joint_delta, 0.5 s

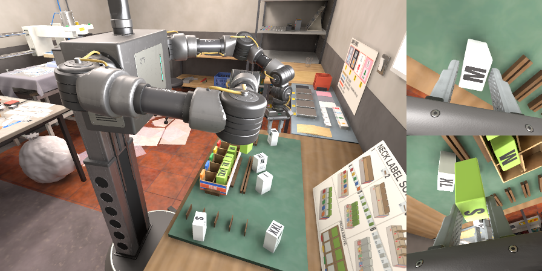R joints 83 6 -90 104 -67 -21 -62, 474 85 187, 20 42 -88, -90 43 -1, 33. L joints 92 28 -122 70 -61 12 61, 609 327 90, 0 0 -100, -95 -30 0, 42. Torso joints 798. Base. Camera 462 -705 648, -18 84 -51, 98 21 -1

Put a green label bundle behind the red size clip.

R486385488409539553351490 L500499500500500500500500 B500500500
